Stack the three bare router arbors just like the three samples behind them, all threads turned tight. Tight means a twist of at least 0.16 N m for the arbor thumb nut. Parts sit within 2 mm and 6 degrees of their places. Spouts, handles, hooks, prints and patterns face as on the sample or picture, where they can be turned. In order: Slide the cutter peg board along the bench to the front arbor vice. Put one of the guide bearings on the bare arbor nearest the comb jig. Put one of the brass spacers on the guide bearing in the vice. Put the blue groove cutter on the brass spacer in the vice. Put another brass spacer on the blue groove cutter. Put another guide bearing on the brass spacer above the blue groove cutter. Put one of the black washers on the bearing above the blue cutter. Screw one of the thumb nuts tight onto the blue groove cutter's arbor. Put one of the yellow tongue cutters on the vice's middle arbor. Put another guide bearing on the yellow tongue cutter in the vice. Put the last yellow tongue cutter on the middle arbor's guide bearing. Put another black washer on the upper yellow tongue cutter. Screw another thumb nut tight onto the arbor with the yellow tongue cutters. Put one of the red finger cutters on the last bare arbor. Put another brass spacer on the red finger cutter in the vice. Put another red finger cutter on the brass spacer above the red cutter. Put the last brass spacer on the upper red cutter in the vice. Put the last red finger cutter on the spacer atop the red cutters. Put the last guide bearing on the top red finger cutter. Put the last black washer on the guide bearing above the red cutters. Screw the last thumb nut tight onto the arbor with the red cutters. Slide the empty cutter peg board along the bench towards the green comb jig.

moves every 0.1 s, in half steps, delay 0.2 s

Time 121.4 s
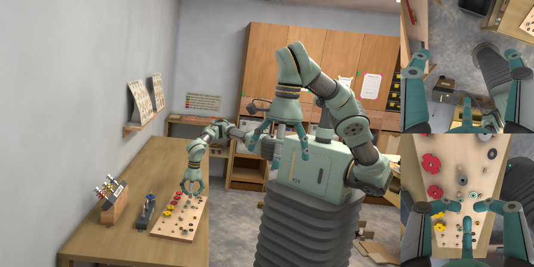C512 R511654608500600500585500447026t500479633i518510632m482510632e541576668 L558545445500600500431500572142t500582647i571459647m429459647e614520473

hold
R503502500500498500500
R504498501
hold
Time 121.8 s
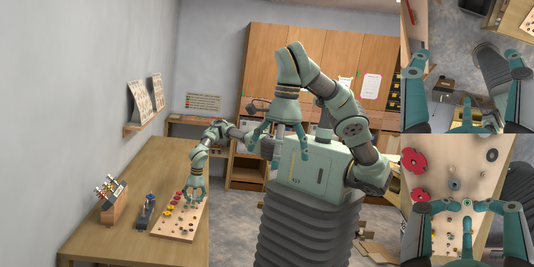C512 R513659608500600500587500450026t500479633i518510632m482510632e541576668 L558545445500600500431500572142t500582647i571459647m429459647e614520473

hold
R501512501
R501526501
R501536501
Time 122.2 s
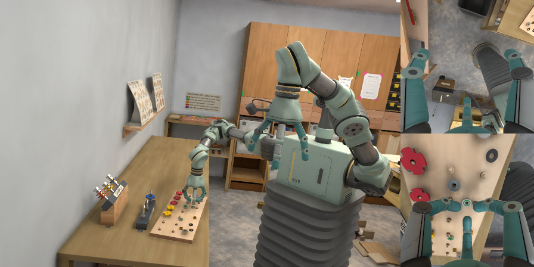C512 R513660608500600500587500450026t500479633i518510632m482510632e541576668 L558545445500600500431500572142t500582647i571459647m429459647e614520473

R503538500
R503530500
R503522500
hold
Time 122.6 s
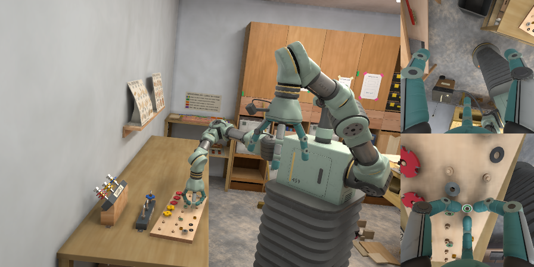C512 R513666608500600500587500450026t500479633i518510632m482510632e539577666 L558545445500600500431500572142t500582647i571459647m429459647e614520473

R503504500
hold
hold
hold
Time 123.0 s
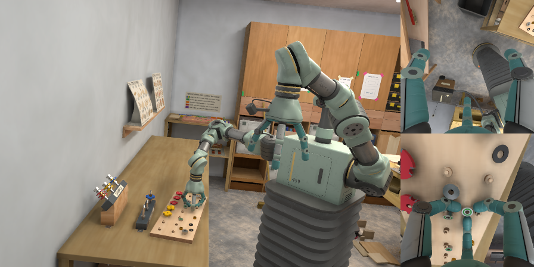C512 R513667608500600500587500450026t500479632i518510632m482510632e538577666 L558545445500600500431500572142t500582647i571459647m429459647e614520473

Rt500504500i497498500m503498500
Rt500505500i496498500m504498500
hold
Rt500504501i496498501m504498501
Rt500498500i500500501m500500501
Rt500502498i496497497m504497497
